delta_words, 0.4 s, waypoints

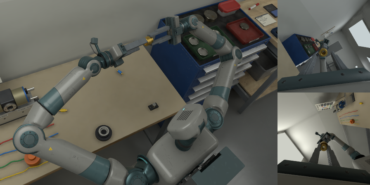R 185 834 857, -78 -7 -62, 29 83 -47, 28. L 132 829 812, 78 8 63, 30 -92 -26, 64. Camera 1316, 13 82 56, 99 -15 0

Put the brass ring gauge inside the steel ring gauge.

R right 0 tipaway 0 close 11 L right 20 down 2 away 18 tipnear 1
